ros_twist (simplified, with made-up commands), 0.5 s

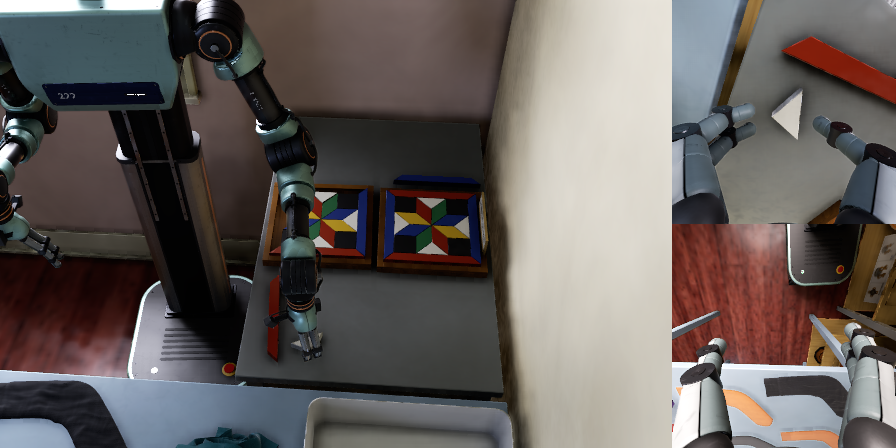R 261 -244 170, 0 0 -100, 0 100 0, 126, tips 0 -75 146, 12 74 147, -12 74 147. L 411 384 52, 0 0 -100, -94 -34 0, 61, tips 0 40 138, 12 -38 139, -12 -38 139. Base. Camera 1243 457 1402, -66 0 -75, 1 100 -1

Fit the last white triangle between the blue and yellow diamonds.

right_twist: {linear: {x: 0.002, y: 0.001, z: 0.000}, angular: {x: 0.00, y: 0.00, z: 0.00}}
right_gripper: {position: 0.126}
right_thumb: {thumb_x: 0.000, thumb_y: 0.000, thumb_z: 0.000}
right_index: {index_x: 0.000, index_y: 0.000, index_z: 0.000}
right_middle: {middle_x: 0.000, middle_y: 0.000, middle_z: 0.000}
left_twist: {linear: {x: 0.001, y: 0.001, z: -0.001}, angular: {x: 0.00, y: 0.00, z: 0.00}}
left_gripper: {position: 0.061}
left_thumb: {thumb_x: 0.000, thumb_y: 0.000, thumb_z: 0.000}
left_index: {index_x: 0.000, index_y: 0.000, index_z: 0.000}
left_middle: {middle_x: 0.000, middle_y: 0.000, middle_z: 0.000}
cmd_vel: {linear: {x: 0.000, y: 0.000}, angular: {z: 0.000}}
